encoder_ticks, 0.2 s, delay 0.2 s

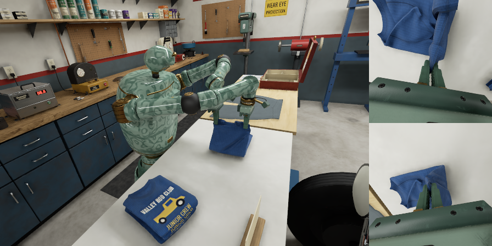R joints 110 -12 -87 42 -127 118 14, 612 65 169, -1 0 -100, -1 -100 0, 6. L joints 128 24 -104 113 134 -93 113, 458 61 169, 4 0 -100, 0 -100 0, 6. Torso joints 237. Base. Camera 774 -797 631, -46 76 -45, 87 48 -8
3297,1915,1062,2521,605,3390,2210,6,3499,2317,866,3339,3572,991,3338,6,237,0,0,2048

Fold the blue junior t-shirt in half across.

3299,1922,1060,2544,606,3399,2218,5,3500,2324,869,3350,3570,994,3337,6,237,0,18,2053
